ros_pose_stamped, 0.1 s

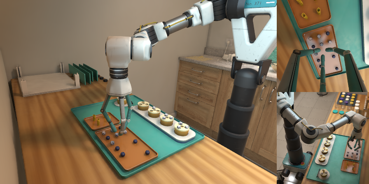R 620 -127 50, -1 0 -100, -69 72 1, 20, tips 0 -17 199, 15 9 200, -14 8 200. Base. Camera 901 371 414, -55 -76 -35, -82 57 4
pose: {position: {x: 0.6204, y: -0.1271, z: 0.0496}, orientation: {x: 0.373, y: -0.928, z: -0.004, w: 0.005}}
gripper: {position: 0.0205}
thumb: {thumb_x: 0.0000, thumb_y: -0.0166, thumb_z: 0.1993}
index: {index_x: 0.0147, index_y: 0.0087, index_z: 0.2000}
middle: {middle_x: -0.0142, middle_y: 0.0080, middle_z: 0.1996}
base: {forward: 0.0000, left: 0.0000, turn_left: 0.000}

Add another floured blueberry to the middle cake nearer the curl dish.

pose: {position: {x: 0.6533, y: -0.1137, z: 0.0392}, orientation: {x: 0.344, y: -0.939, z: 0.000, w: 0.002}}
gripper: {position: 0.0201}
thumb: {thumb_x: 0.0000, thumb_y: -0.0162, thumb_z: 0.1992}
index: {index_x: 0.0148, index_y: 0.0088, index_z: 0.2000}
middle: {middle_x: -0.0143, middle_y: 0.0080, middle_z: 0.1996}
base: {forward: 0.0000, left: -0.0001, turn_left: 0.000}
